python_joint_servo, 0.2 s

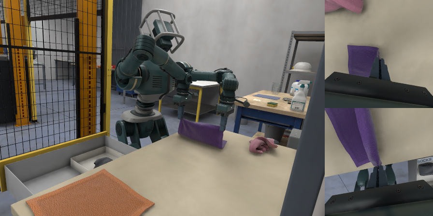R joints 118 18 -114 124 -74 64 -95, 307 -32 269, 0 1 -100, 21 -98 -1, 3. L joints 95 9 -96 67 -83 87 -111, 536 20 269, -1 1 -100, 21 -98 -1, 3. Torso joints 377. Base. Camera 1024 -820 568, -72 65 -24, 66 75 8
right.servo_j([2.060, 0.311, -1.983, 2.162, -1.297, 1.115, -1.665])
right.gripper.move(0.003)
left.servo_j([1.654, 0.162, -1.678, 1.166, -1.455, 1.526, -1.933])
left.gripper.move(0.003)
torso.move(0.377)
base.move(0.000, 0.000, 0.000)

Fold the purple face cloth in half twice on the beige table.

right.servo_j([2.037, 0.339, -2.025, 2.182, -1.352, 1.092, -1.664])
right.gripper.move(0.000)
left.servo_j([1.626, 0.118, -1.689, 1.118, -1.471, 1.503, -1.938])
left.gripper.move(0.000)
